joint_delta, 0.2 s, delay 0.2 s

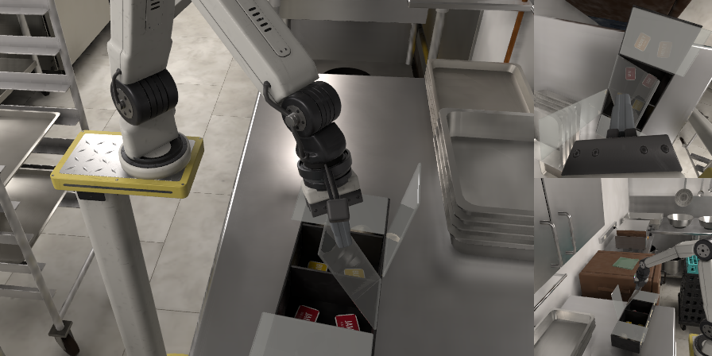R joints 37 10 115 0 34 -145, 465 -271 1114, 28 -21 -94, -92 -32 -20, 0. Camera 431 -791 1640, -10 77 -63, 99 12 -1

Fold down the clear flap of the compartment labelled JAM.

R542512628497378499501
